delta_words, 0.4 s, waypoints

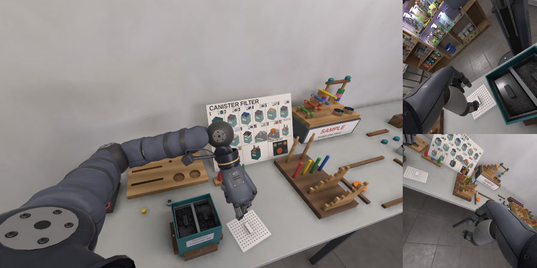R 492 339 -6, 0 100 0, 3 0 100, 5, tips 15 32 125, 15 61 126, 7 44 74, -10 40 66, -21 39 60. L 92 482 262, 9 100 3, -38 0 92, 23, tips 15 -21 125, 15 -73 126, 6 -43 73, -10 -41 63, -21 -39 58. Base. Head 33 39. Camera 631, 0 62 78, 100 0 0

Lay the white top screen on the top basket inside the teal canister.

R left 1 near 1 close 1t500501500i500499500m500500500r500500500l500500500 L right 63 down 65 away 1 tipnear 2 ccw 5 tipleft 5 close 1t500500500i500500500m500500501r500501502l500500502 B500500500 E498500
